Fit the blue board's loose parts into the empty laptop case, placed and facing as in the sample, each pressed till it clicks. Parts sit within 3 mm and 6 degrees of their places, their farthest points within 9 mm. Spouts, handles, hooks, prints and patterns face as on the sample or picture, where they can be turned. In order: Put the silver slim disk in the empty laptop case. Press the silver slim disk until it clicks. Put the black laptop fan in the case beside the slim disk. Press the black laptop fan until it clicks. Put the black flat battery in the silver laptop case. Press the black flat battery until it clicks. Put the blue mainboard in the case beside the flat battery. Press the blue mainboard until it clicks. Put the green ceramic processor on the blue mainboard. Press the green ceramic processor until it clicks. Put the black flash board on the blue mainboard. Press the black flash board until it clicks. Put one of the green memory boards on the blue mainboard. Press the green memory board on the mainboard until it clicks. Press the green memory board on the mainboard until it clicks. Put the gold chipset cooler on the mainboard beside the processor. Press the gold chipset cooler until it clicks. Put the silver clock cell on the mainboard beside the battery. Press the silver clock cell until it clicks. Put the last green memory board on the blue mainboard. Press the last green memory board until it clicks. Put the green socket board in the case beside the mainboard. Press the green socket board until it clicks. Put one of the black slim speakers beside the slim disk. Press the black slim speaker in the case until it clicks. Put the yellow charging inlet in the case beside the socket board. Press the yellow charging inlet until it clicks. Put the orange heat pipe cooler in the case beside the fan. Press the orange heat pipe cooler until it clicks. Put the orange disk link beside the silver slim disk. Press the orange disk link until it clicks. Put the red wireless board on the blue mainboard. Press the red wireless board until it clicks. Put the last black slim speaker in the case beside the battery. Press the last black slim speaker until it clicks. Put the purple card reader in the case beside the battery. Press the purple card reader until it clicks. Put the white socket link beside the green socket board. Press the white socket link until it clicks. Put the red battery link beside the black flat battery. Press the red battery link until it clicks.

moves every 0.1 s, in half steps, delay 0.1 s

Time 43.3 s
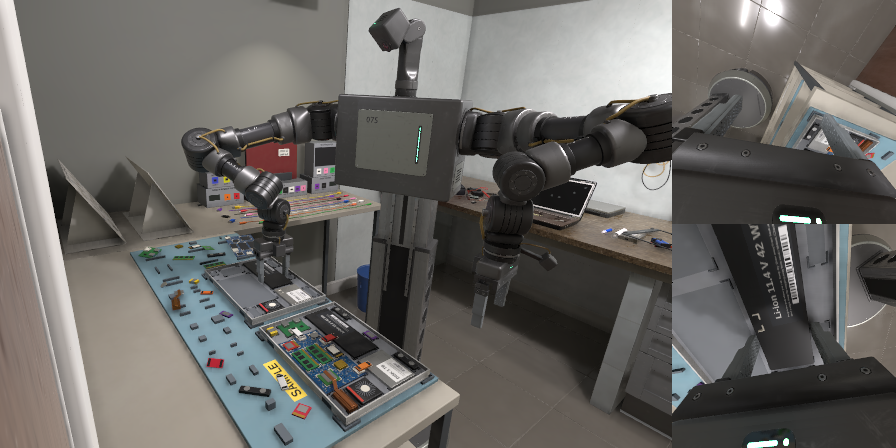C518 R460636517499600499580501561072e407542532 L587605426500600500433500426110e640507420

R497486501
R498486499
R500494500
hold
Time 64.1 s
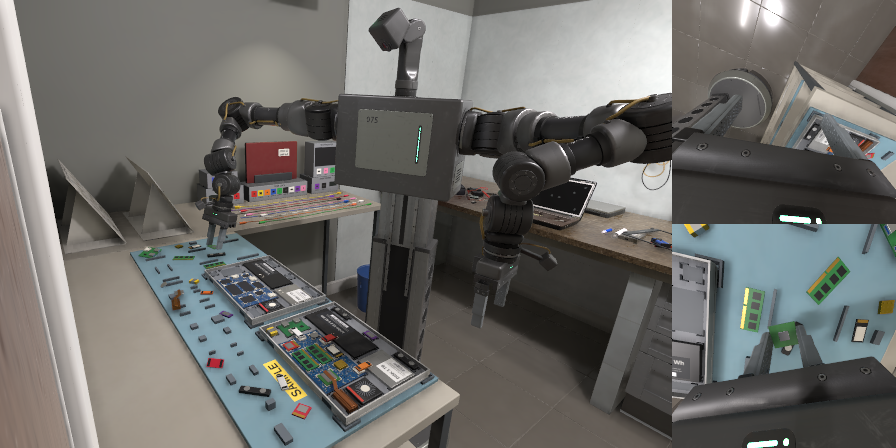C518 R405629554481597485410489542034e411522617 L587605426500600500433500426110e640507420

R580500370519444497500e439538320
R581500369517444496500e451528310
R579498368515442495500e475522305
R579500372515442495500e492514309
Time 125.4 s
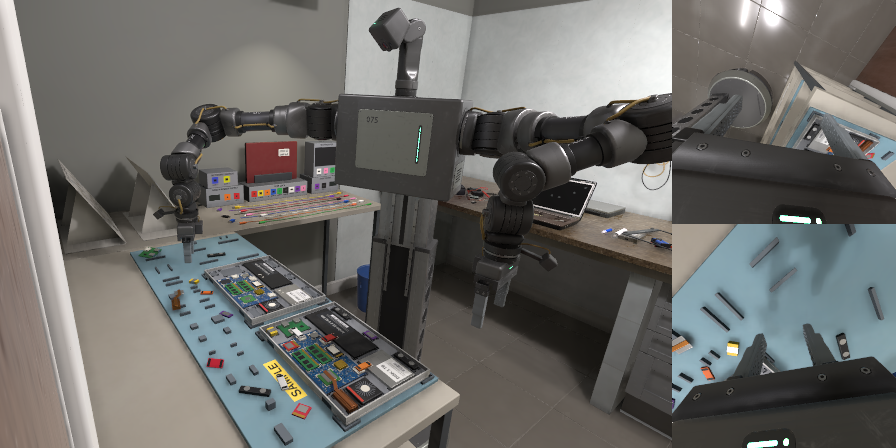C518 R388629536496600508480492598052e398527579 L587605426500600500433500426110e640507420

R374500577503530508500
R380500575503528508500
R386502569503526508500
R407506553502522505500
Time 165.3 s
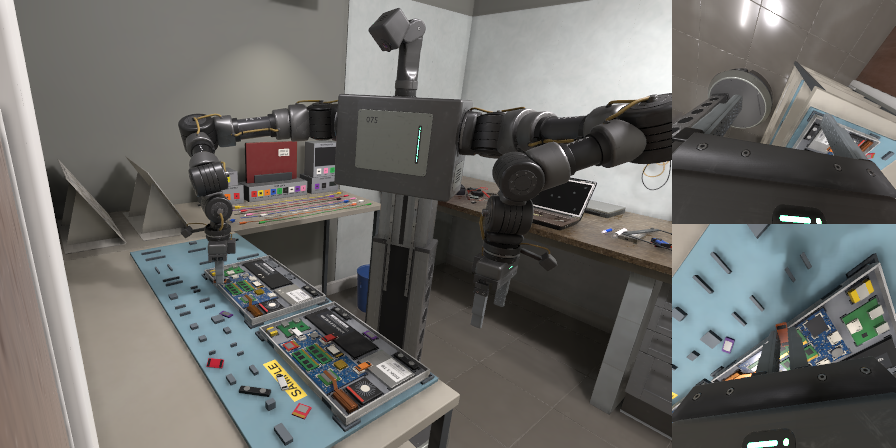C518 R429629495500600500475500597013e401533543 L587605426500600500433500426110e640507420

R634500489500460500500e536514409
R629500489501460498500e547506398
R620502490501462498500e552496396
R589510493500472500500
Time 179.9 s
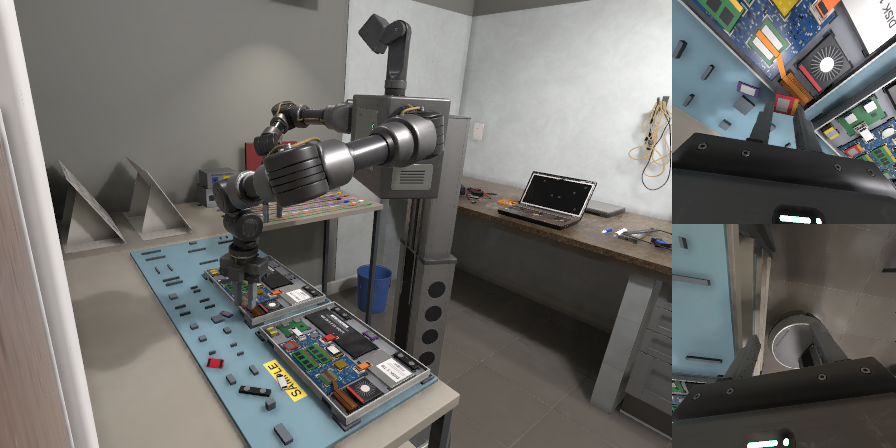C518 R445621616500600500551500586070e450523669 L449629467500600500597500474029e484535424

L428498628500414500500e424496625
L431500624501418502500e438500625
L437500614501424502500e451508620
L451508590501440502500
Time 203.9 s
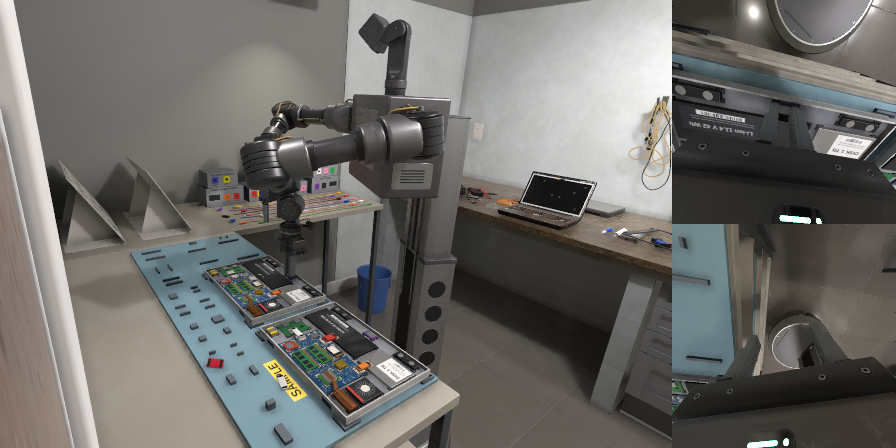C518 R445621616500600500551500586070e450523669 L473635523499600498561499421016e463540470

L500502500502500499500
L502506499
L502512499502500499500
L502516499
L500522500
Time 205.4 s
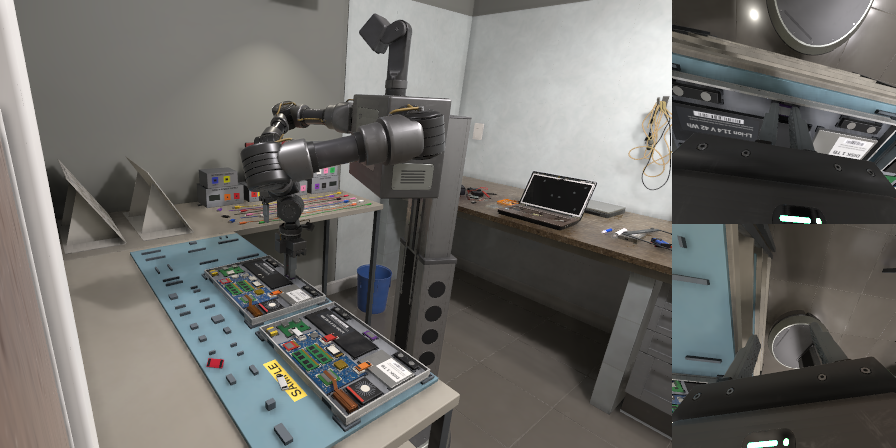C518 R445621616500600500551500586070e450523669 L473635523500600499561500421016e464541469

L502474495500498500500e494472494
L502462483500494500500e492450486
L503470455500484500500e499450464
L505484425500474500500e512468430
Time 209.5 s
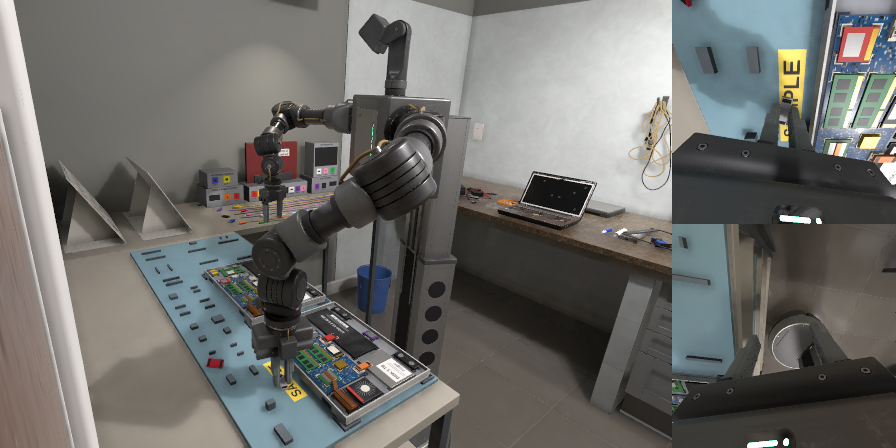C518 R445621616500600500551500586070e450523669 L482639409500600500591500541013e527529396

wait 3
L500492500
L500480500
L498462505
L494448515
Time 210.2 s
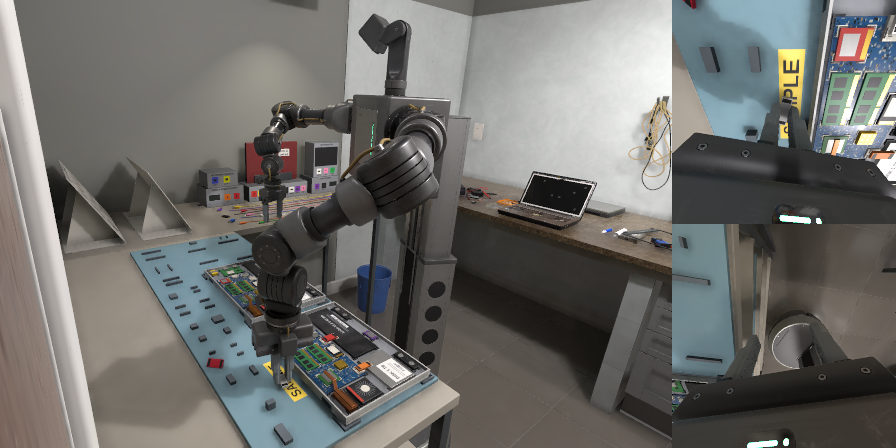C518 R445621616500600500551500586070e450523669 L482637409500600500591500541013e527529395

L482456542500498500500
L466470571500496500500
L449488603499494498500
L440496624499492498500e398504542
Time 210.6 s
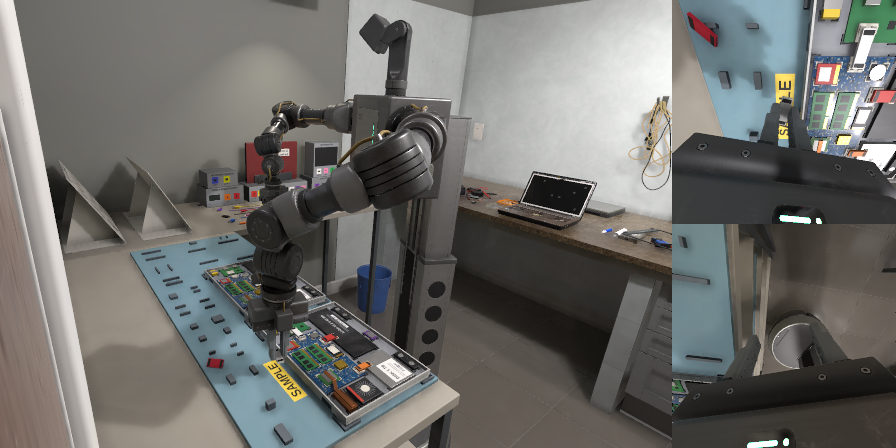C518 R445621616500600500551500586070e450523669 L477629419500600500591500542013e525526396

L435500636500492500500e384510558
L436500637500492500500e388510565
L436498637503492501500e386512580
L437502636502492499500
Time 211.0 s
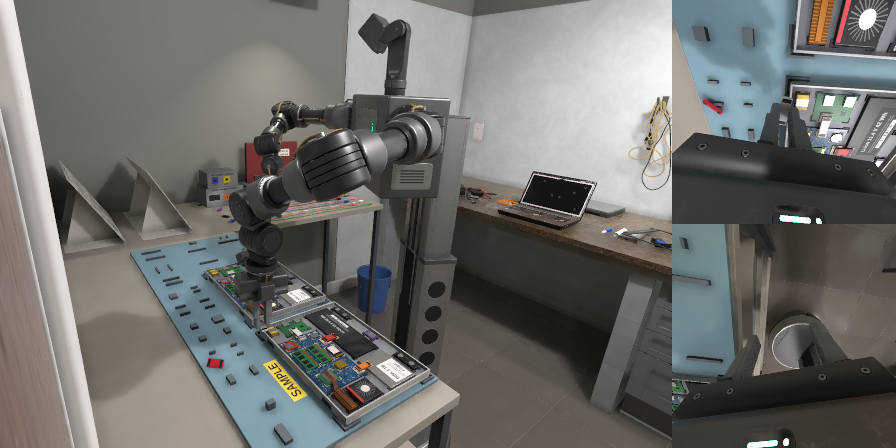C518 R445621616500600500551500586070e450523669 L464629446500600499588500547013e503527407

L434500638500492500500
L433500636500492500500
L434500638501492502500
L435498640501492502500e420512621
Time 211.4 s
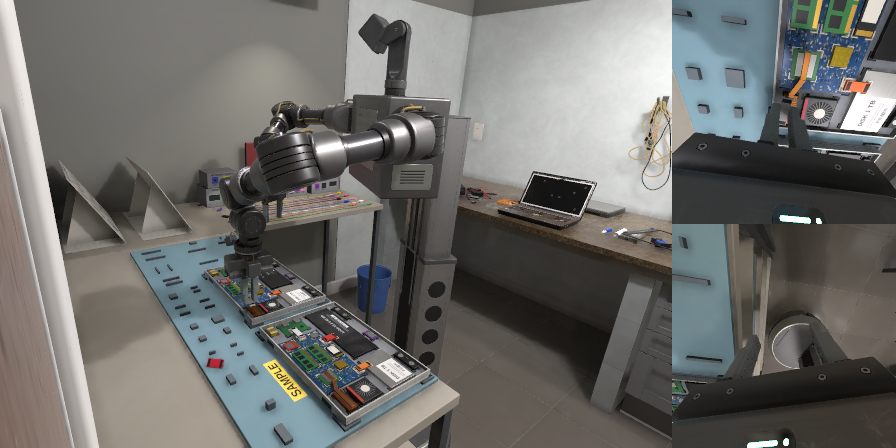C518 R445621616500600500551500586070e450523669 L451629473500600500585500552013e482531426

L436498637500492500500e428506628
L436498637500492500500e438508634
L436500635501492502500e450510634
L439502626501492502500e462512632
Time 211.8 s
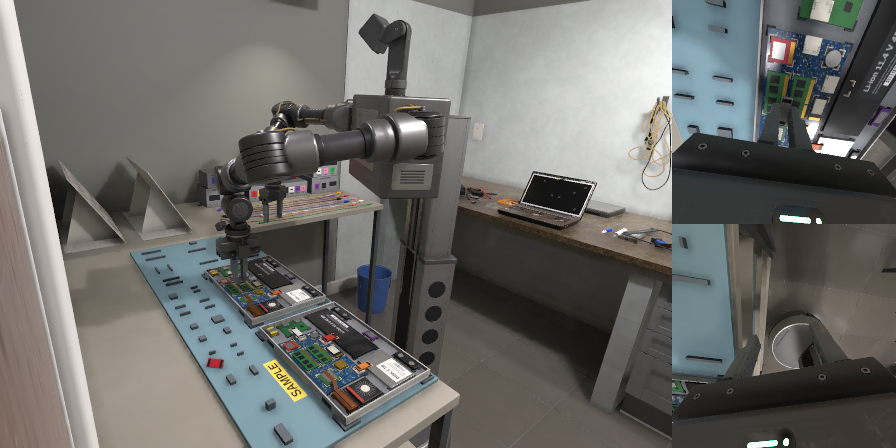C518 R445621616500600500551500586070e450523669 L438629501501600500582500557013e467533451

L451508599501494502500e477512608
L468514572501496502500e487514582
L483520536
L493518513500498500500
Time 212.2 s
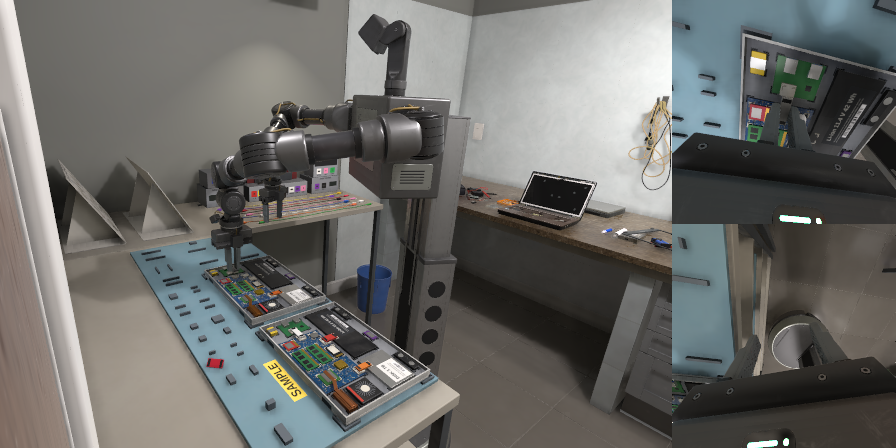C518 R445621616500600500551500586070e450523669 L429631520500600500580500560013e462535474

hold
L501504497
hold
hold
L500500500
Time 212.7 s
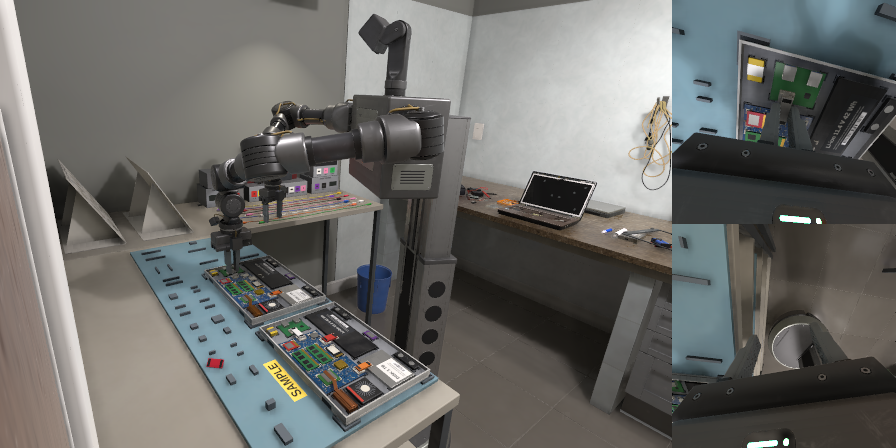C518 R445621616500600500551500586070e450523669 L429633520500600500579500561013e462537477

hold
L499502498
L499504498501502502500
L499506498
L500506500
L500506500
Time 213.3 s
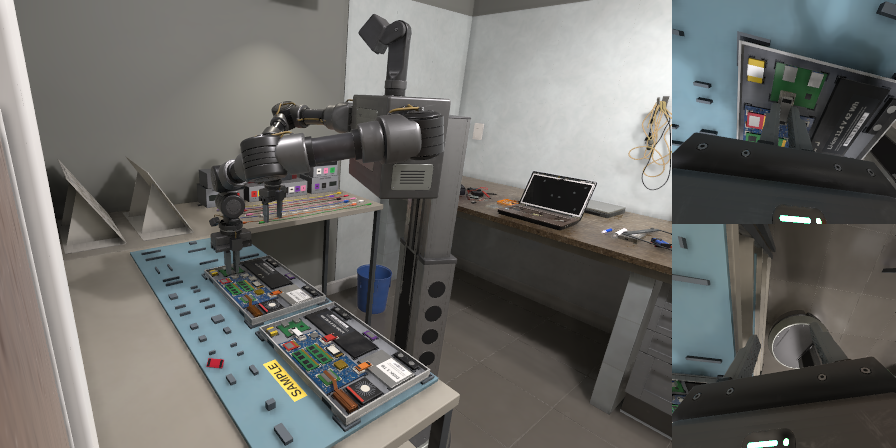C518 R445621616500600500551500586070e450523669 L429634520500600500580500560013e462538476

L500504500500500500510
L500502500500500500503
L500500500
L500494500
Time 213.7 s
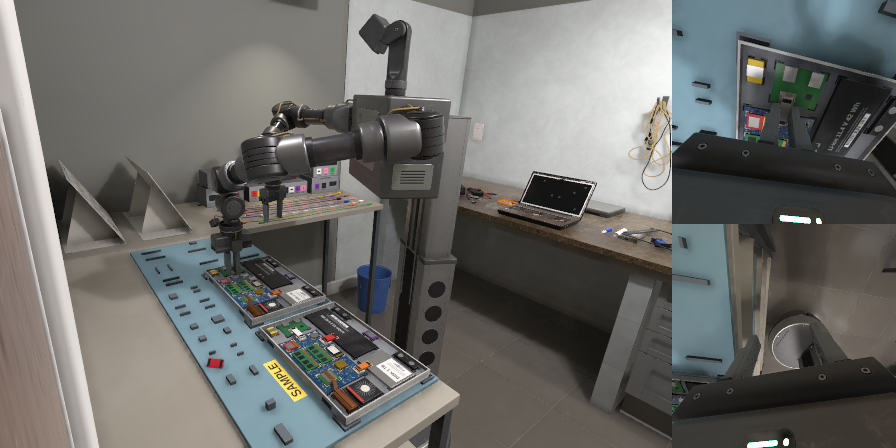C518 R445621616500600500551500586070e450523669 L429634520500600500580500560015e462538477

L500490500
L502492499
hold
L500498500
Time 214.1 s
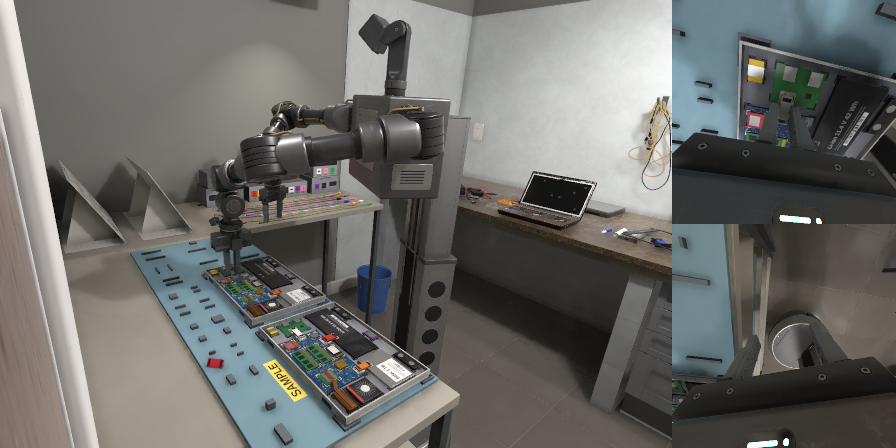C518 R445621616500600500551500586070e450523669 L429633520500600500580500560016e462537476

hold
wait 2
L502500499500500500484
hold
hold
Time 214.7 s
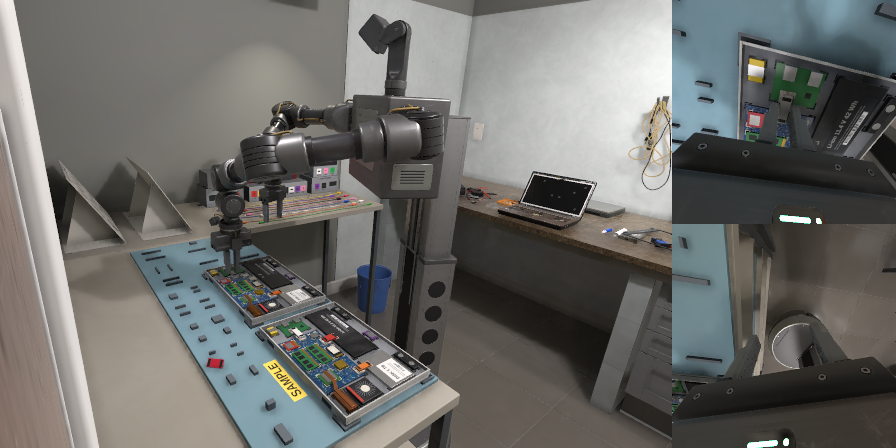C518 R445621616500600500551500586070e450523669 L429633520500600500580500560016e462537476

L500500500
hold
hold
hold
L502502499
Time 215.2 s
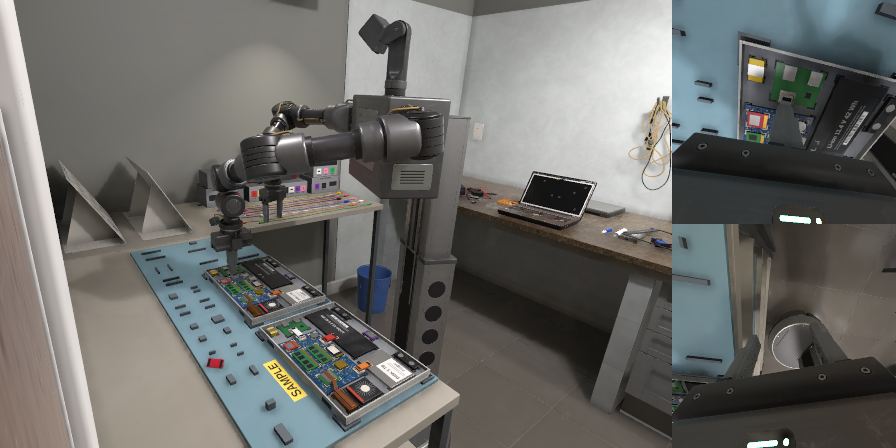C518 R445621616500600500551500586070e450523669 L429633520500600500580500560000e462537476

L502506499
L502512499
L500520500
L500528500
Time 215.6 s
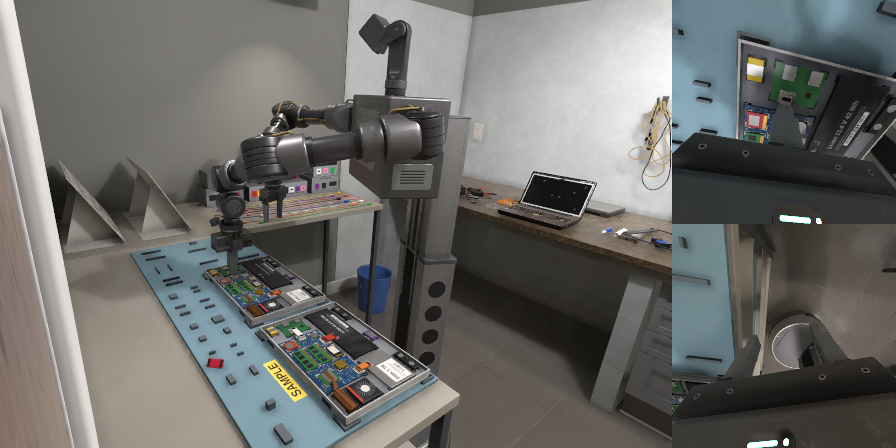C518 R445621616500600500551500586070e450523669 L429634520500600500580500560000e462538476

L500536500499500498500
L500538500
hold
hold
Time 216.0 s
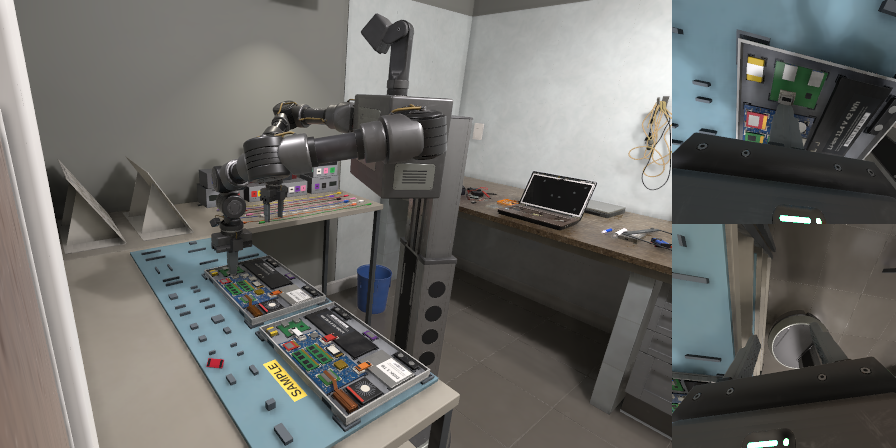C518 R446620616499600500551500586070e450523669 L429634520499600499580501560000e462538477

L500522500
L500508500
L500500500
L501490497502500499540
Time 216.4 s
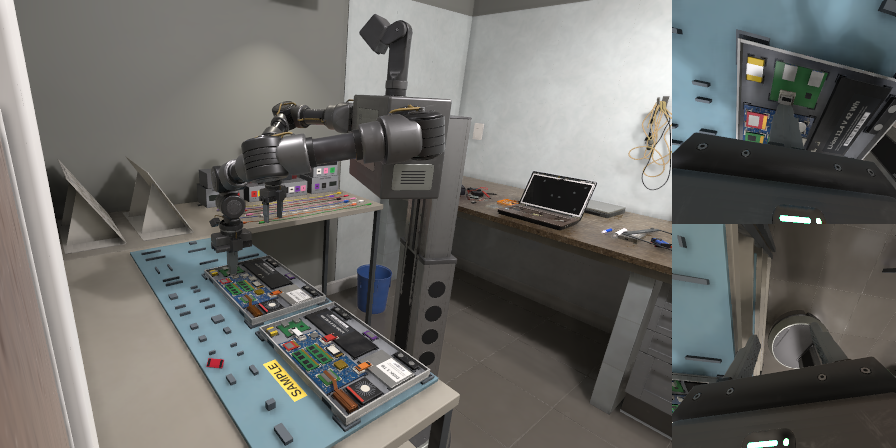C518 R445621616500600500551500586070e450523669 L429634520500600500580500560000e462538477

L502478487503502501540
L505470472504506500540
L510478438509512500540e508476423
L514490404513518500531
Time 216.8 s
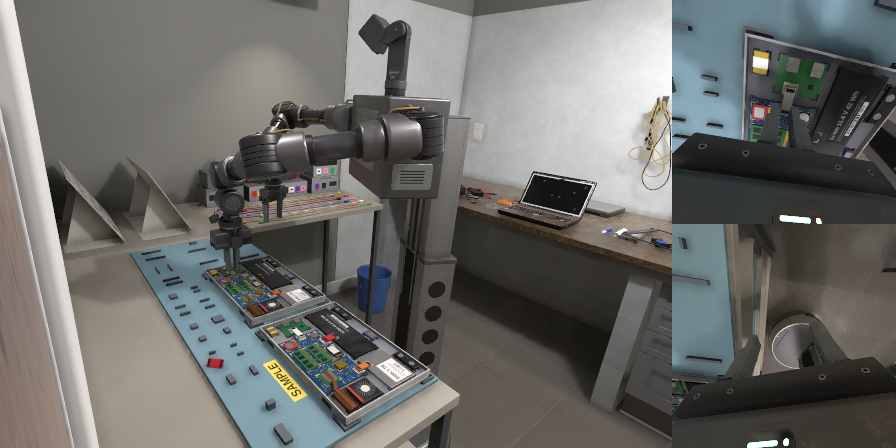C518 R445621616500600500551500586070e451523669 L430630516500600502581499558021e462536472

L518498374516524500500
L521500363519528501500
L522500361519528501500
L522500361520528503500e569486376
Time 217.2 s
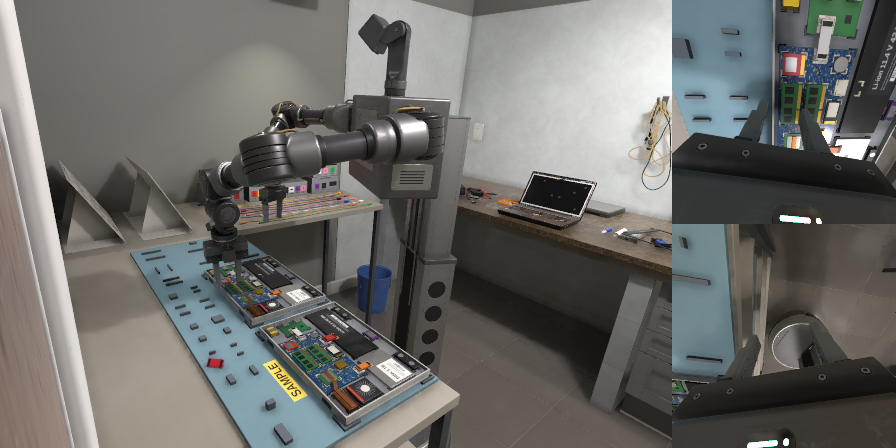C518 R445621615500600500551500586070e451523669 L433629492501599513590493543044e469533447

L522498361518528504500e567486393
L521498359519528506500e569486406
L521498359519528506500e565490422
L523500358520528507500e558492435
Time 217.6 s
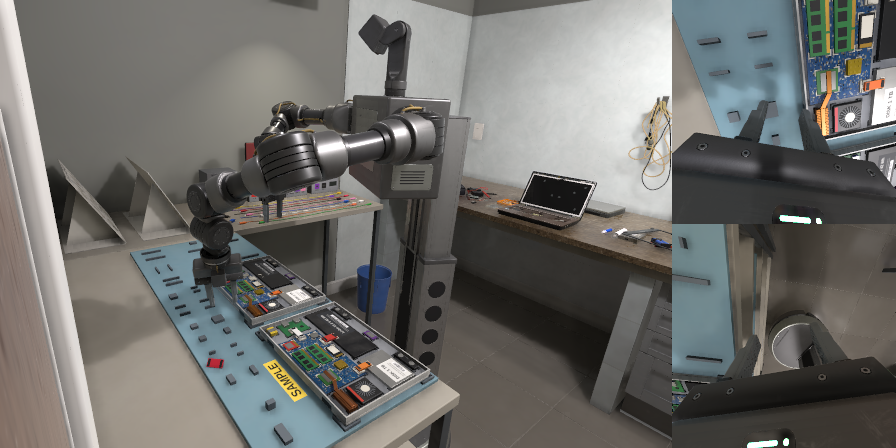C518 R445621616500600500551500586070e451523669 L437629464502597526597492524044e483530425

L521500359520528507500e549494453
L520498362518528508500e533496468
L520498364516526509500e520500482
L518500374516524509500
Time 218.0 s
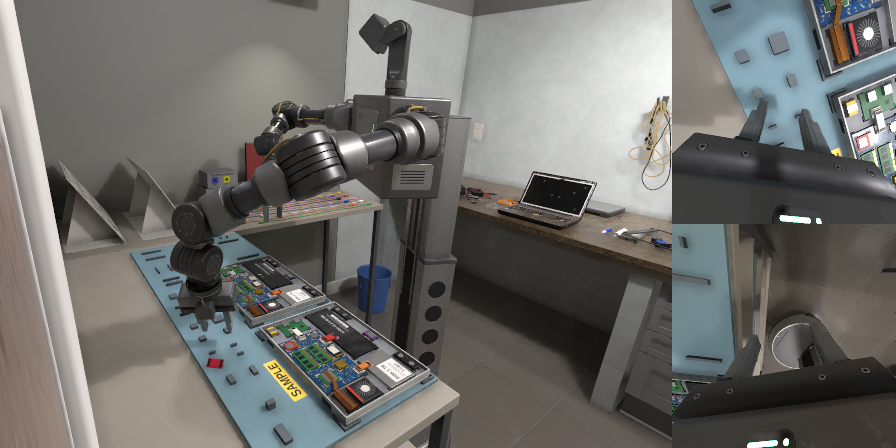C518 R445621616500600500551500586070e450523669 L442628436503592538600495504044e493529414

L514510404514518508500
L509518433510514506500
L505522468
L502518487
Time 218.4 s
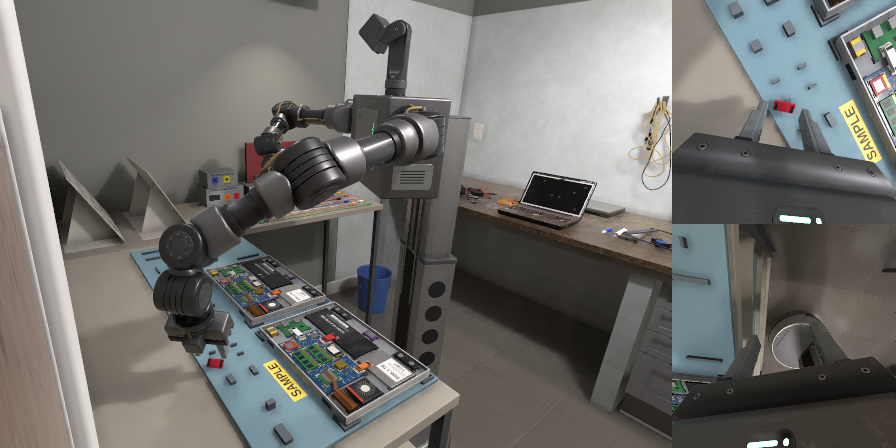C518 R445621616500600500551500586070e450523669 L444631418503589546600500492044e492533416

L502512499
hold
hold
hold
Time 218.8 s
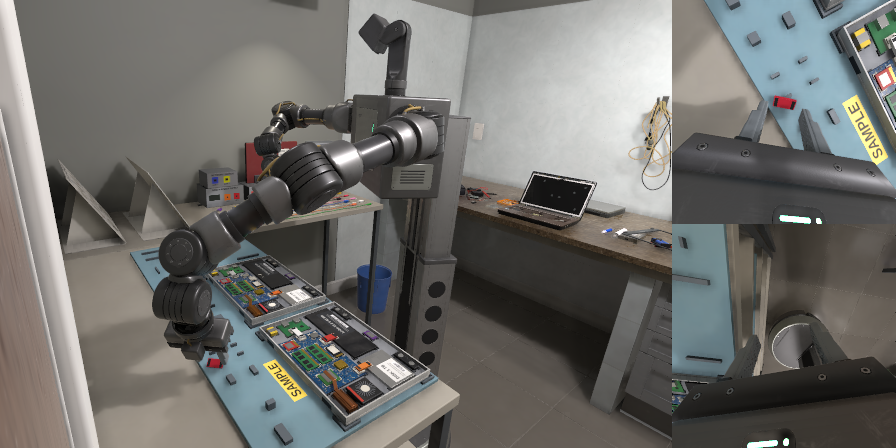C518 R445621616500600500551500586070e450523669 L445633417504589546600500492044e491535417

L499502503498500501500
L500506504
L500516509496498500500
L501524511
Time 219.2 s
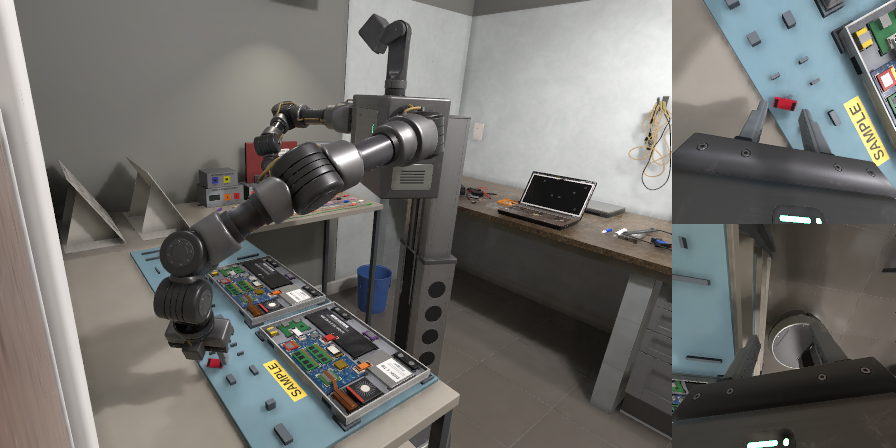C518 R445621616500600500551500586070e450523669 L445634418503589545600501492044e491535417

L501524511
L502516508
L500508504
hold
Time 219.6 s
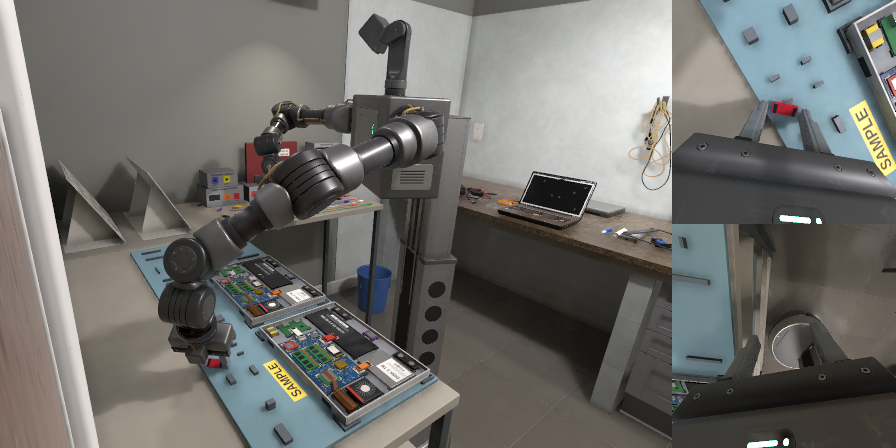C518 R445621616500600500551500586070e450523669 L445638419503590544600500493044e492538417

hold
L500498500500500500481
hold
L500500500
hold
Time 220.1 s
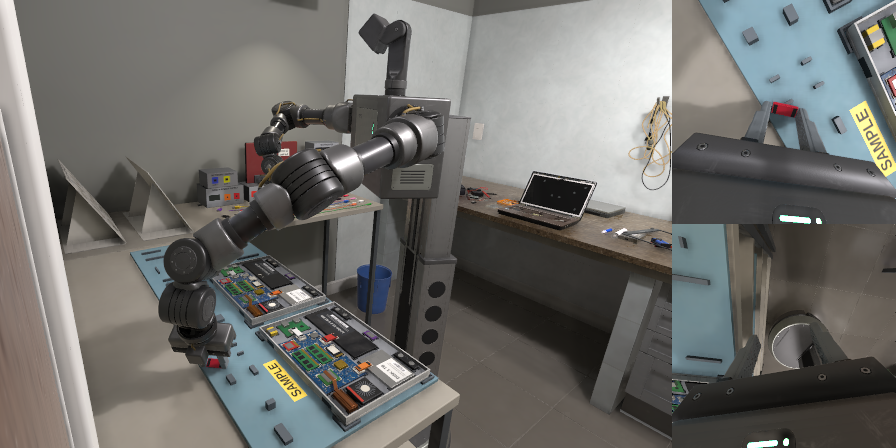C518 R445621616500600500551500586070e450523669 L445638420503590544600500493033e492538417

hold
hold
L500492500500500500490
L501482502
L500464504499502503500
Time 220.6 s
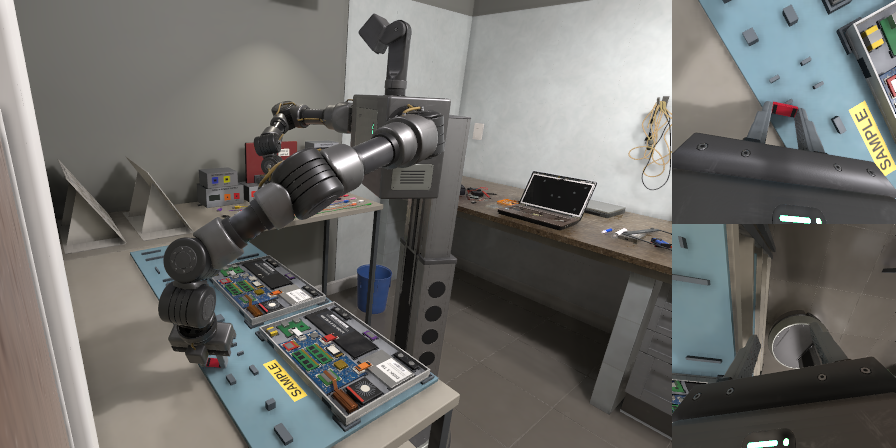C518 R445621616500600500551500586070e450523669 L445637420503590544600500493033e492538417

L501452511498508505500
L503454535498524513500
L504468566496542522500
L504486600495562532500
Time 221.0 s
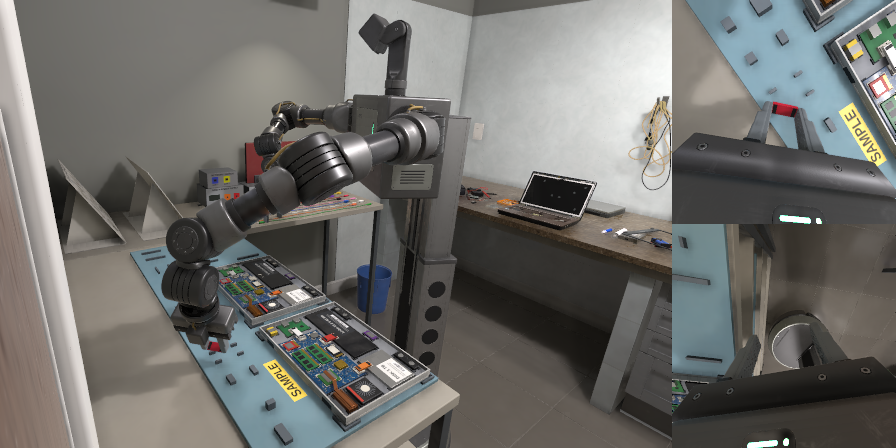C518 R445621616500600500551500586070e450523669 L445629424502591542598506482033e495530413

L503496623493578542500
L504498637491588546500
L504500641488590545500
L504500641487592543500
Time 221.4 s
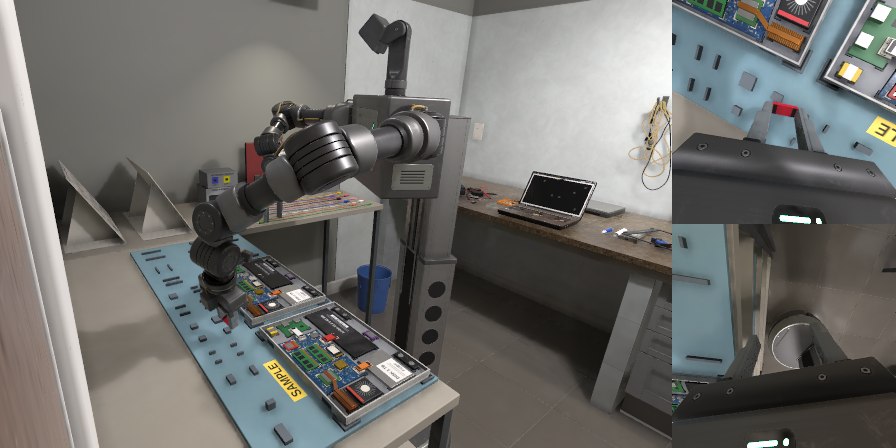C518 R445621616500600500551500586070e450523669 L446628449497593537569528433033e497525410

L506500640485592540500
L506500640484592538500
L505500643484594538500e434510568
L505500639482594537500e435514576
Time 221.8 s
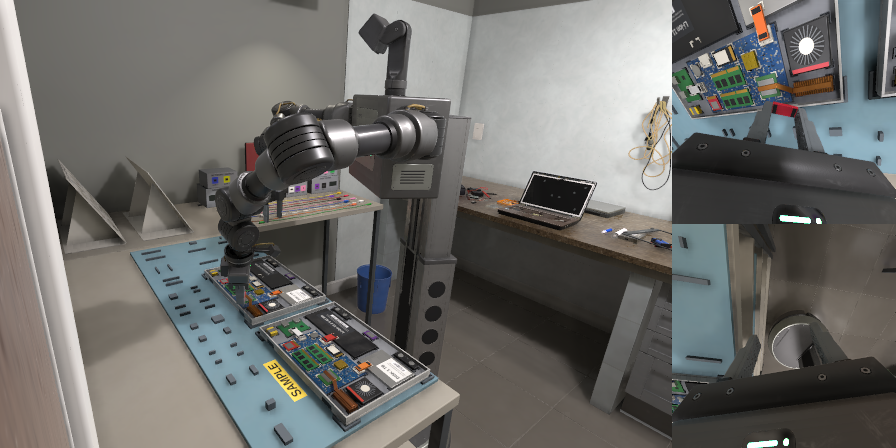C518 R445621616500600500551500586070e450523669 L446628477492595530505530405033e487523419

L505500639480594534500e428506594
L505500636479590532500e423494614
L505502627481584528500e432492621
L503510598485566522500
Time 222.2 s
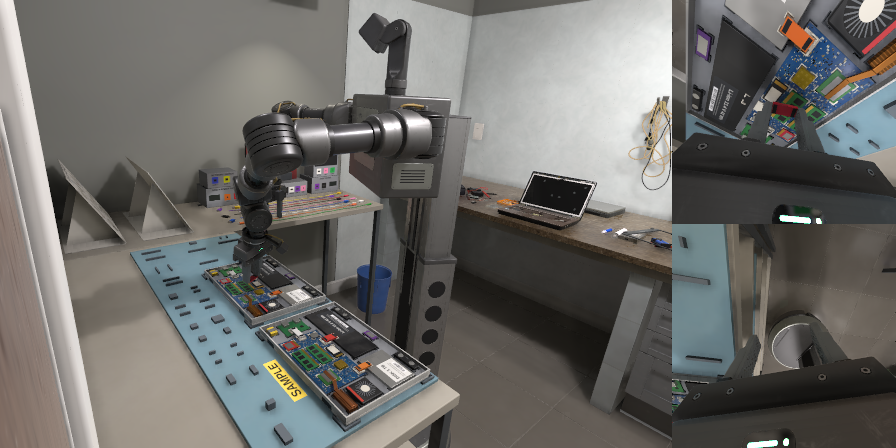C518 R445621616500600500551500586070e450523669 L447628505487596523442511420033e473524438

L502518567487546514500
L502522533493524508500
L499518512
hold
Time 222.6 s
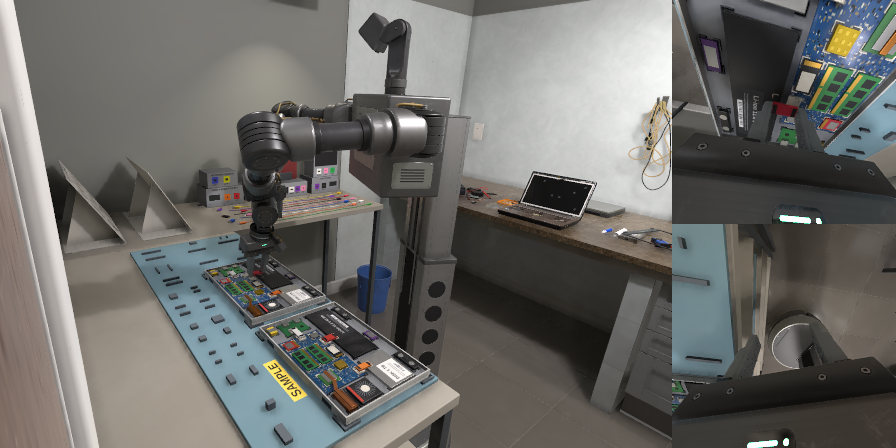C518 R445621616500600500551500586070e450523669 L448631517484597520421499439033e465525454

L502504499
hold
hold
hold
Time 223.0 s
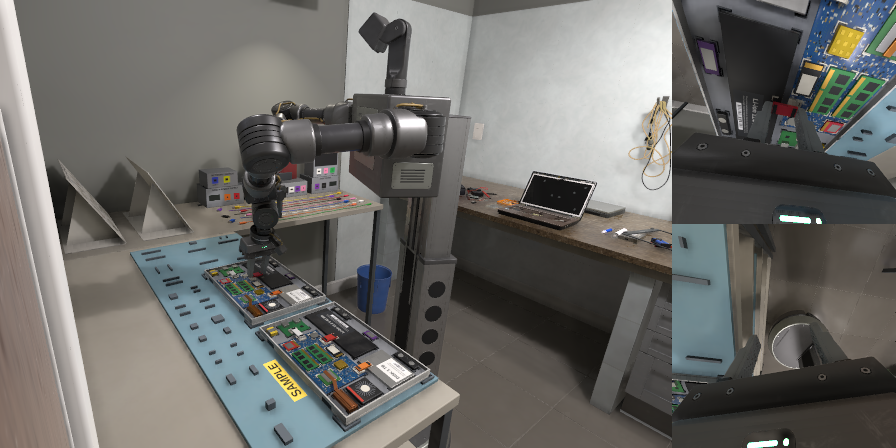C518 R445621616500600500551500586070e450523669 L448632517484597520421499439033e466526454

L501500497499502498500
L501502497
L501504497499500498500
L502506499
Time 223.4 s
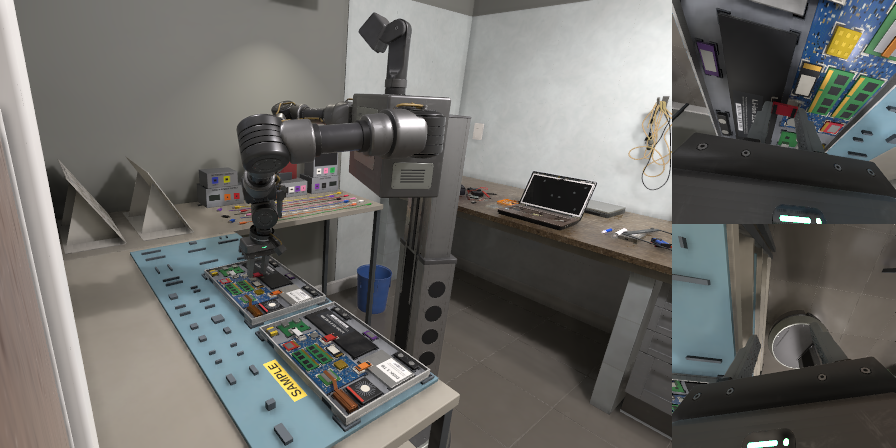C518 R445621616500600500551500586070e450523669 L448633516485597520420500440033e465526454

L500506500
L500504500500500500510
L500502500500500500504
hold
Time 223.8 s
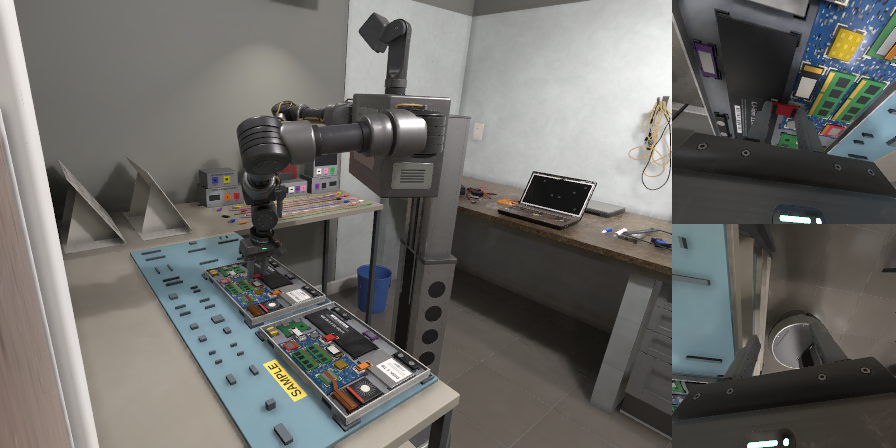C518 R445621616500600500551500586070e450523669 L448634516485597520420500439040e465527455

L500494500
L500488500
L500490500
hold
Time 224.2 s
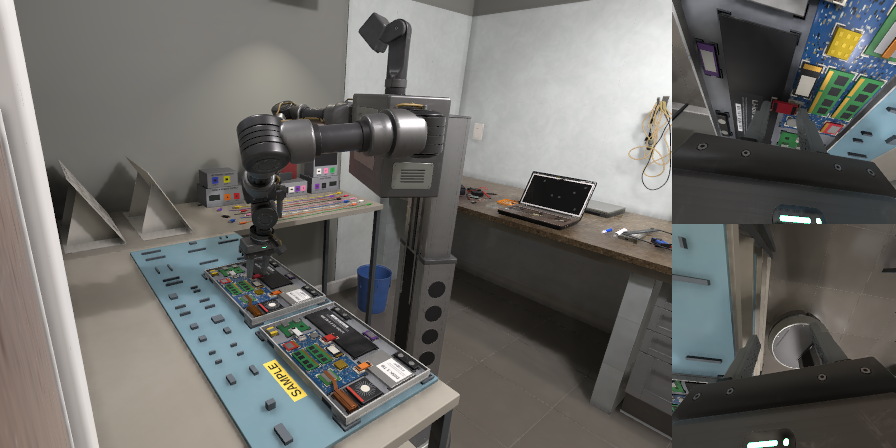C518 R445621616500600500551500586070e450523669 L448632516485597520420500439037e465526454

hold
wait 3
L500500500495500496479
L502500499489500492500
L500500500480500484500
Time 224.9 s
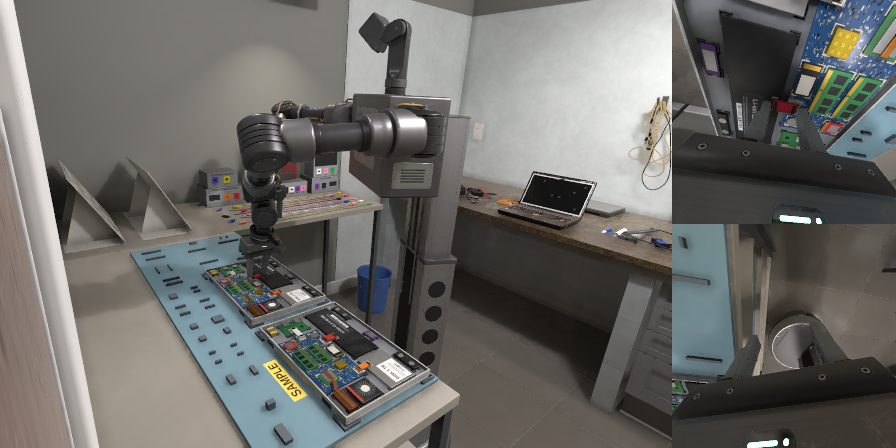C518 R445621616500600500551500586070e450523669 L448632516486597519420500439037e465526455

L502502499472500479500
L499500498474500482500
L500500500482500487500
L501500497e495504523
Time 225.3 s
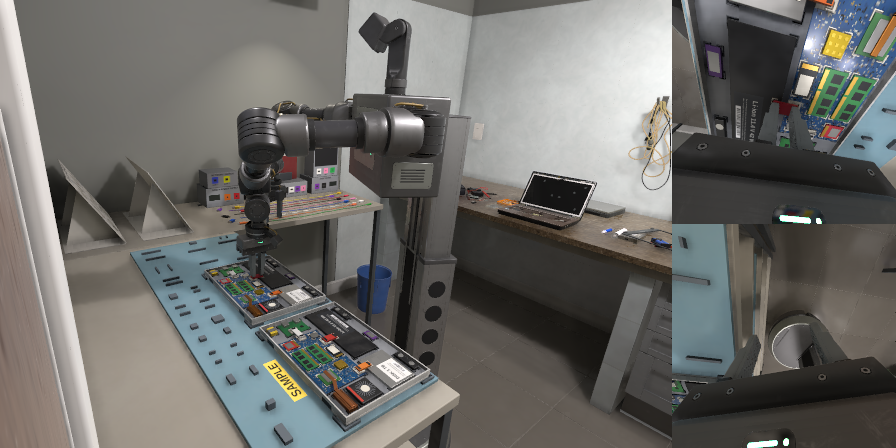C518 R445621616500600500551500586070e450523669 L448632516498600504420500439016e462523468

Le499510503
L501504497
L500508500e501516497
L501516502e502520499
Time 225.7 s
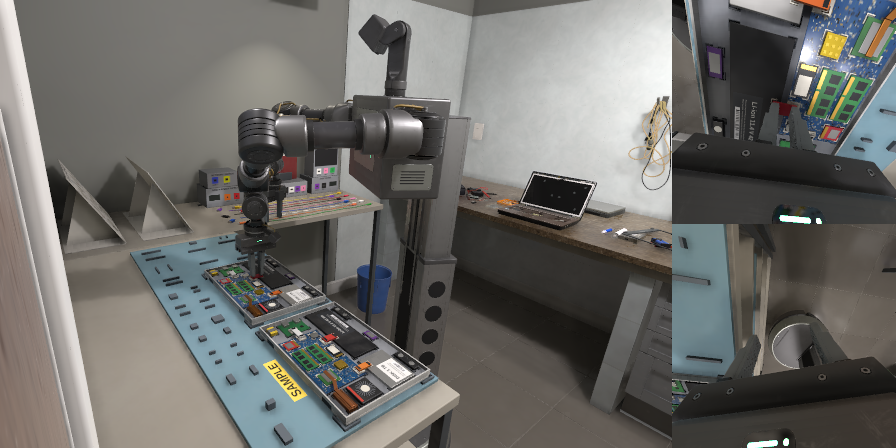C518 R445620616500600500551500586070e450523669 L448632516500600500421500439016e461524470

L500518500e502518499
L500526500e501522502
L500534500
hold
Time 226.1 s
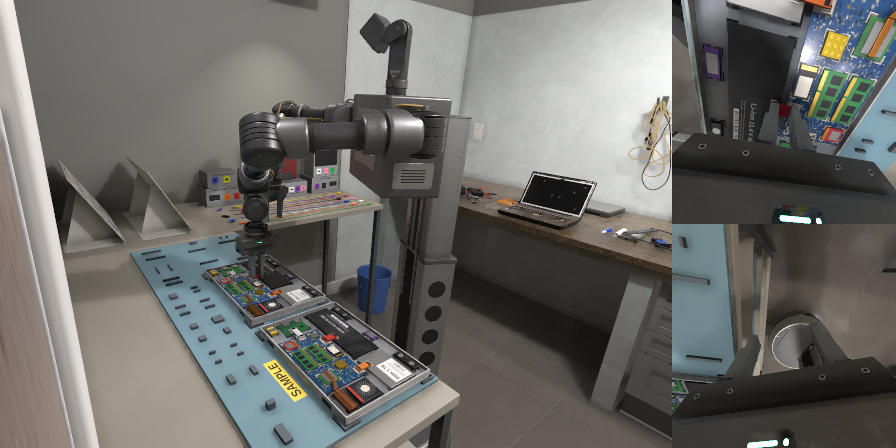C518 R445621616500600500551500586070e450523669 L448634516500600500421500439016e461526470

L501534502
hold
hold
L500520500
L501508502
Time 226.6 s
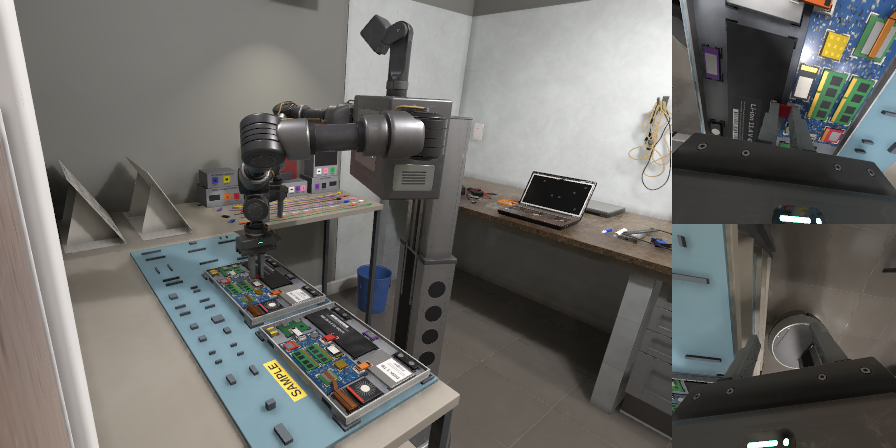C518 R445621616500600500551500586070e450523669 L448634516500600500421500439016e461527470

L501502502
L501494502
L501472502
L502448499500500500540
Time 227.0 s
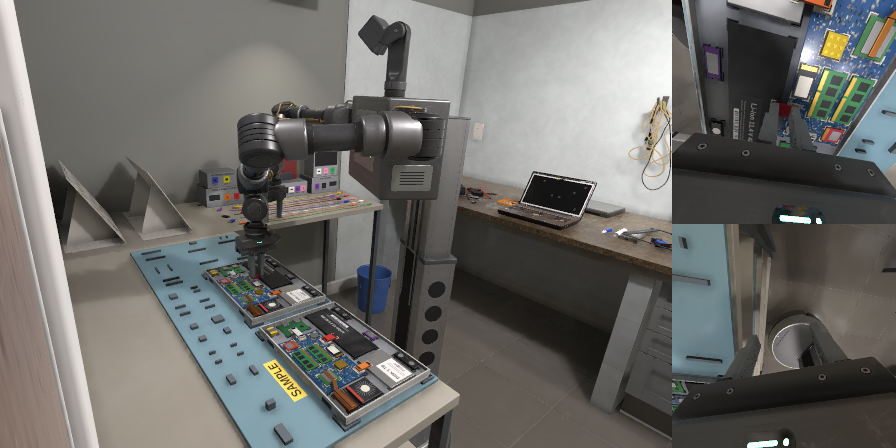C518 R445621616500600500551500586070e451523669 L448633516501600500420500439016e461526470

L505428488500500500540
L513426474500498500540
L529436444500492500540
L545454414500488500540
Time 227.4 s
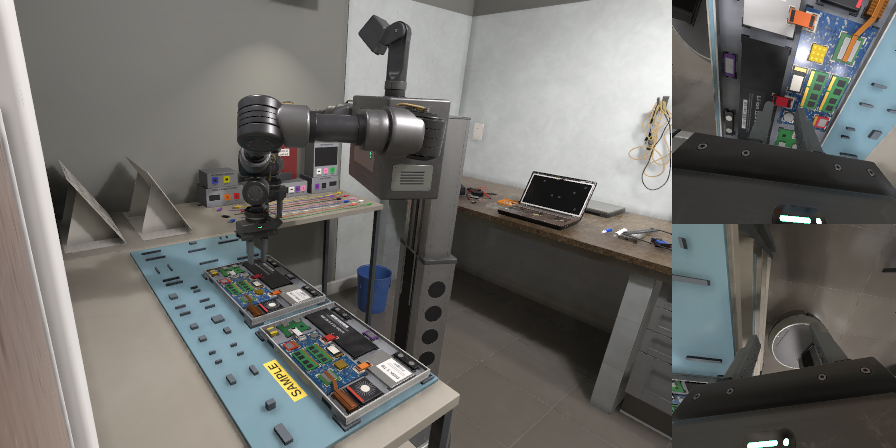C518 R445621616500600500551500586070e451523669 L450619513500600500421500439037e462517465

L557474392500486500536e539470392
L563490377500484500500e551480384
L567498372500484500500e562490380
L567502372499484498500e573496379
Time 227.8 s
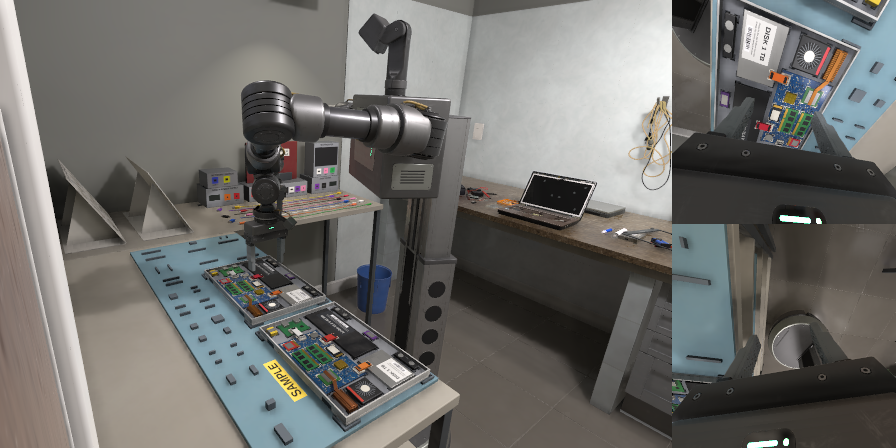C518 R445621616500600500551500586070e450523669 L461615491500600500428500431080e470510445

L567500375499484498500e586504378
L568500377500484500500e605520375
L561500390500486500500
L550502407500488500500
